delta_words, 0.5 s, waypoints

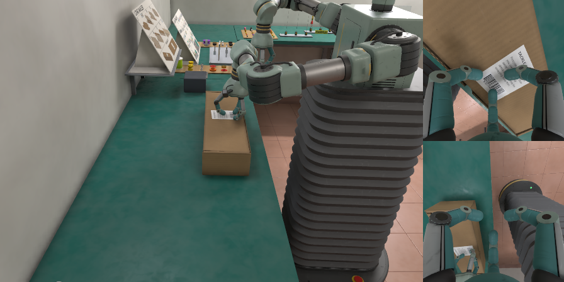R 218 446 1409, 0 100 0, 85 0 -53, 41, tips 0 -28 133, 25 14 134, -25 14 134. L 85 547 1131, -14 99 0, -99 -14 1, 41, tips 0 29 133, 24 -15 134, -24 -15 134. Base. Camera 1436, 1 50 86, 100 -2 0

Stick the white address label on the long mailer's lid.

R right 0 open 32t500484513i514509513m486509512 L right 38 up 59 near 105 tipaway 1 ccw 10 tipright 3 open 36t500517513i515492513m484492512 B500500500
